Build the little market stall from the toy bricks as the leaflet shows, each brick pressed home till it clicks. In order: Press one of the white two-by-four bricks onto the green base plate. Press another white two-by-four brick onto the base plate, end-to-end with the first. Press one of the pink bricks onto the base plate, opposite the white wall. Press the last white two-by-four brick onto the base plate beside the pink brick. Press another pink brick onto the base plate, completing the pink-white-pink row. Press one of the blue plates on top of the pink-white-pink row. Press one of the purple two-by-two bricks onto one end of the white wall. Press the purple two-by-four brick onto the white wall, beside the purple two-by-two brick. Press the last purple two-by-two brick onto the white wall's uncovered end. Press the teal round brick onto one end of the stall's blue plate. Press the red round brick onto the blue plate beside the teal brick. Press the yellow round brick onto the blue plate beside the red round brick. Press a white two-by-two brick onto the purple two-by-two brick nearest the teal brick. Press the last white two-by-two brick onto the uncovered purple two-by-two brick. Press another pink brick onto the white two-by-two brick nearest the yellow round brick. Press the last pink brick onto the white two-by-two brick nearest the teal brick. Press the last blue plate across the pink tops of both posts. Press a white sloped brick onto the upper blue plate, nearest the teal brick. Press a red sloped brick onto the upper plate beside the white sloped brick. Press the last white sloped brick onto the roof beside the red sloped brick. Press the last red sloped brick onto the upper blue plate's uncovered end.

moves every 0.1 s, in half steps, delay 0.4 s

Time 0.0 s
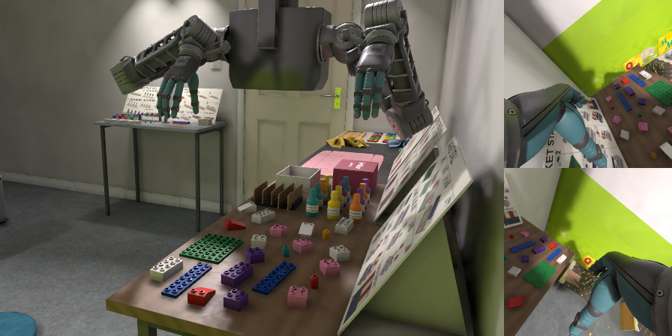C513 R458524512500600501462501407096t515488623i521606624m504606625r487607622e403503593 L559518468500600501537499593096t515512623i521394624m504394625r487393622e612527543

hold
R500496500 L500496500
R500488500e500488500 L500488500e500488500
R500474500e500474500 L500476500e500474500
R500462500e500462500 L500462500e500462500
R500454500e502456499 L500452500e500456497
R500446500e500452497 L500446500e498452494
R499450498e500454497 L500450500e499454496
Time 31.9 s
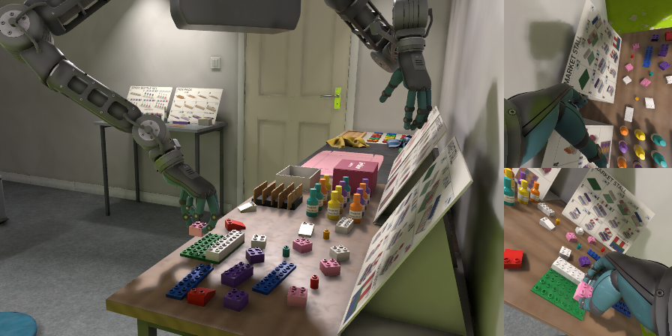C513 R470582464500600500591500459026t515526624i524567625m506567625r490542556e376480486 L587520501484588544470453583096t515512623i521394624m504394625r487393622e610481587

R500504500
hold
hold
hold
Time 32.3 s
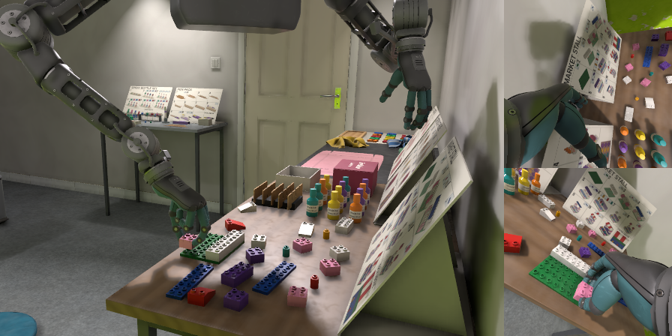C513 R467587462500600499592500460026t515526624i524567625m506567625r490542556e377481485 L587520501484588544470453583096t515512623i521394624m504394625r487393622e610481587

hold
R501504502502502496500
R501508502505506493500
R501510502
R502508499
R502506499
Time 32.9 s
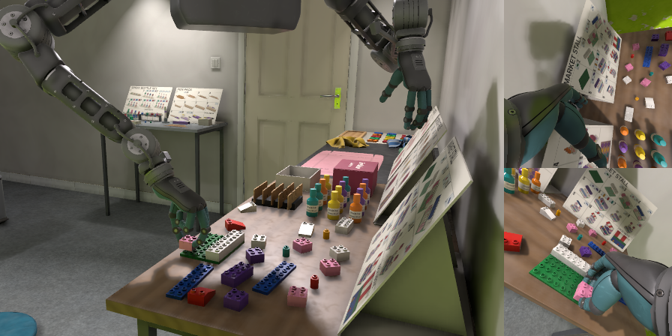C513 R467588462500600499592500460026t515526624i524567625m506567625r490542556e377481486 L587520501484588544470453583096t515512623i521394624m504394625r487393622e610481587

R500504500
hold
hold
hold
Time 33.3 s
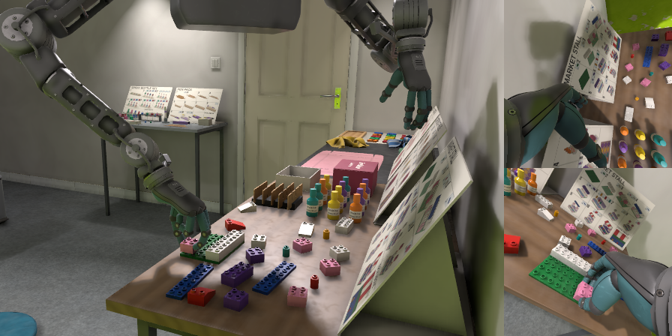C513 R467589462502600502591498458026t515526624i524567625m506567625r490542556e378483487 L587520501484588544470453583096t515512623i521394624m504394625r487393622e610481587

hold
R497502500
R496504498
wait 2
R497506500
R497512500
R497518502
R495524504m499485495r500501500
R494530505
R494530505
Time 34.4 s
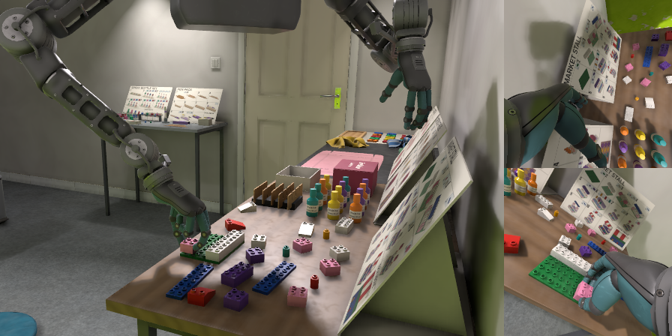C513 R467589462503600501591498458026t515526624i524567625m506567624r490542556e378483487 L587520501484588544470453583096t515512623i521394624m504394625r487393622e610481587

R494522505
R494512502
R496504501
R496504501
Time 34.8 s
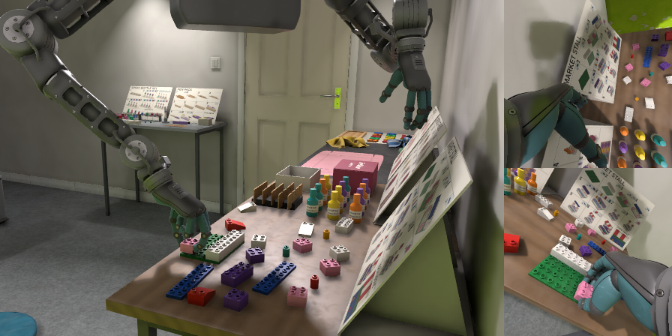C513 R468591462503600501591497458026t515526623i524566625m505566624r490543556e378484487 L587520501484588544470453583096t515512623i521394624m504394625r487393622e610481587

Rm500484494
hold
hold
hold
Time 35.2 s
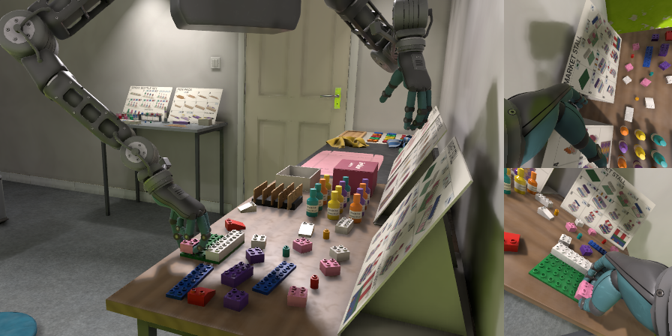C513 R468591462503600501591498458026t515526623i524566625m505566624r490543556e378484487 L587520501484588544470453583096t515512623i521394624m504394625r487393622e610481587

R496502501
hold
R495504504
R497504502
R498504501500500500500
hold
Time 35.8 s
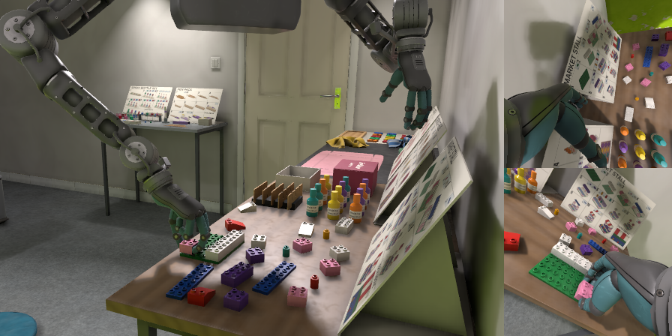C513 R467591462503600501591498458026t515526623i524566625m505566625r490543556e378483487 L587520501484588544470453583096t515512623i521394624m504394625r487393622e610481587

R498502504
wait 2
R500498500
R500496500
hold
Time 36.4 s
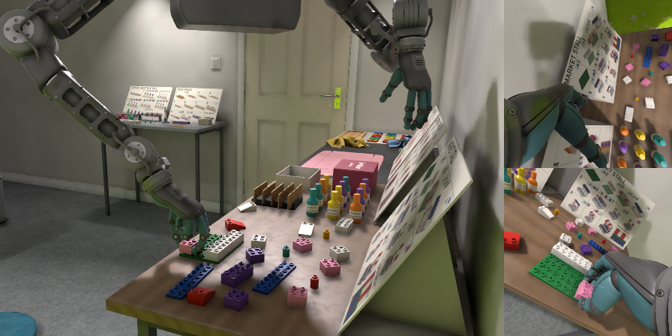C513 R467591462503600501591498458026t515526623i524566625m505566625r490543556e378483487 L587520501484588544470453583096t515512623i521394624m504394625r487393622e610481587

hold
hold
R500496500t502518496i499491498m500492497
Rt501500500i500499500m500499500
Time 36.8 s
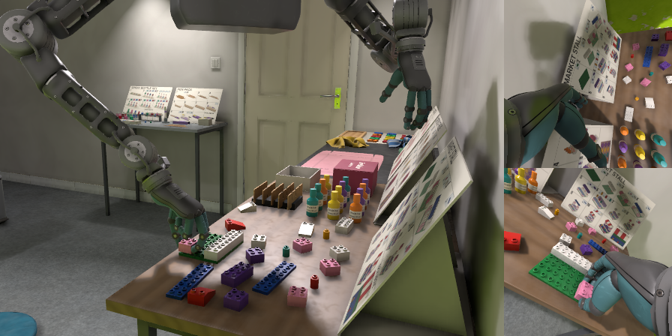C513 R467591462503600501591498458026t515526624i524566625m505566625r490543556e378483487 L587520501484588544470453583096t515512623i521394624m504394625r487393622e610481587

R500496500t500498500i500502500m500502500
Rt500497500i500504500m500504500
R498496501500498503500t500493500i500509500m500509500r500499502
R498494501498498504500i500509500m501508500r500499505
R498496501498498504500t500496500i500505500r500499505
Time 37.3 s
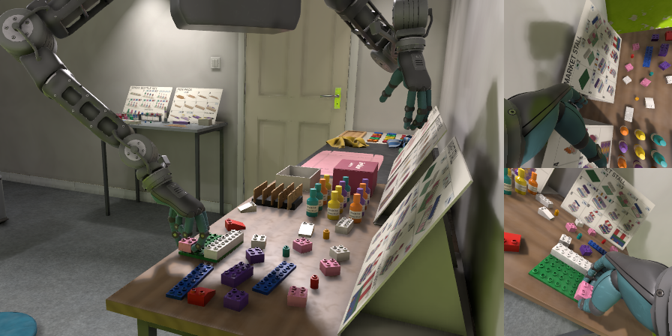C513 R467590462503600501591498458029t515523624i524566625m505567625r490543556e378483487 L587520501484588544470453583096t515512623i521394624m504394625r487393622e610481587

Rr500499505
R500500500r500499505
Rr500499504
Rt500501500r500499503
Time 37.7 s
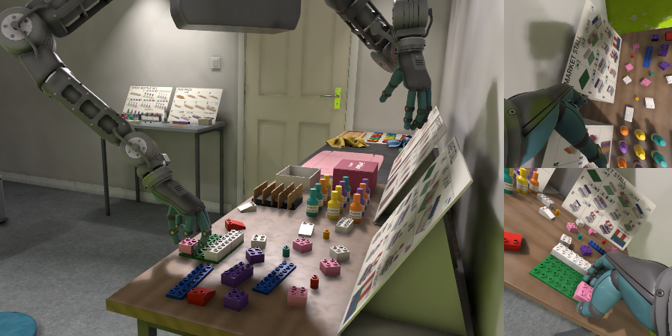C513 R467589462501600501591499459042t515518624i524575625m505575625r490542558e377482487 L587520501484588544470453583096t515512623i521394624m504394625r487393622e610481587

hold
Rt500506500i500494500m500494500
Rt500512500i500488500m500488500
Ri500488500m500488500
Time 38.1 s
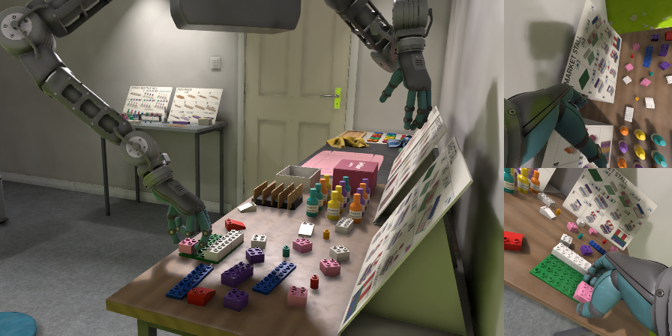C513 R466589463500600500591500459045t515517624i524576625m506576625r490541565e377482486 L587520501484588544470453583096t515512623i521394624m504394625r487393622e610481587

Rt500509500i500495500m500495500
Rt500505499i499497499m500498499
Rt502519494i498492497m500492496r500500498
Rt503530489i497485495m499486494r500500497
Rt503533487i498483494m499484493
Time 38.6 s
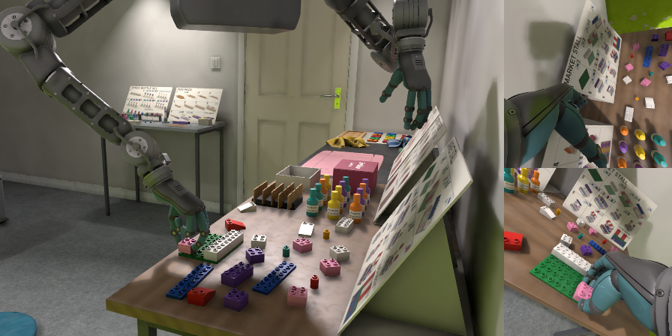C513 R466589463500600500591500459029t515524624i524568626m506568626r490540566e377482486 L587520501484588544470453583096t515512623i521394624m504394625r487393622e610481587

Rt504533487i498481494m499483493r500500497
Rr500500497
hold
Rr500501497
hold
